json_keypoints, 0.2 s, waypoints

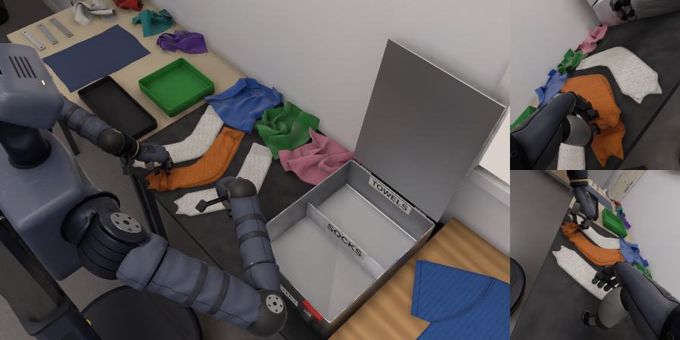R 422 -112 904, 0 0 -100, 36 93 0, 53, tips 15 13 124, 21 81 125, 4 81 125, -12 81 122, -27 82 109. L 375 162 838, 3 -1 -100, -93 36 -3, 0, tips 18 -46 121, 22 -59 126, 4 -54 124, -12 -51 121, -28 -53 109. Base. Camera -26 -738 2062, 41 46 -79, 73 -68 -1
{"right": {"points": [421.9, -111.4, 1023.8, 409.3, -145.3, 903.7, 435.6, -77.7, 903.8], "thumb": [15.1, 13.0, 124.3], "index": [21.3, 80.6, 125.1], "middle": [4.2, 80.6, 124.9], "ring": [-12.4, 80.6, 121.8], "little": [-27.2, 82.4, 108.7]}, "left": {"points": [371.6, 162.8, 957.7, 366.2, 165.1, 837.5, 384.8, 157.9, 838.1], "thumb": [17.5, -45.8, 121.4], "index": [21.7, -58.8, 125.8], "middle": [4.0, -53.9, 124.3], "ring": [-12.3, -50.9, 121.4], "little": [-27.5, -52.8, 109.1]}, "base": [0.0, 0.0, 0.000]}

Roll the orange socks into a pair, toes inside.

{"right": {"points": [422.1, -111.6, 1023.6, 409.5, -145.5, 903.6, 435.7, -77.9, 903.6], "thumb": [15.2, 13.1, 124.3], "index": [21.3, 80.7, 125.1], "middle": [4.3, 79.9, 124.9], "ring": [-12.4, 81.0, 121.1], "little": [-27.1, 81.8, 109.2]}, "left": {"points": [358.0, 167.5, 949.1, 360.6, 166.6, 828.7, 379.2, 159.5, 830.8], "thumb": [18.5, -65.9, 111.1], "index": [20.0, -40.6, 118.5], "middle": [4.5, -48.0, 121.3]}}
